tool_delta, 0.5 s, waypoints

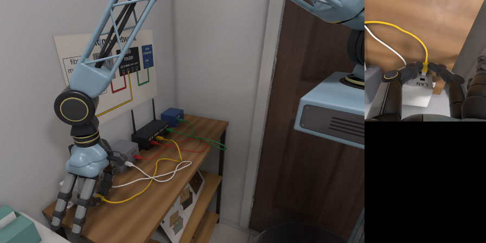R -243 436 452, -1 100 1, -33 1 -94, 9, tips 0 -17 175, 30 120 161, 0 15 177, -30 121 160. Camera 483, -1 43 90, 100 2 0

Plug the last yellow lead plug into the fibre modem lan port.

R483498501500500499491t500515494i500501500m500480491
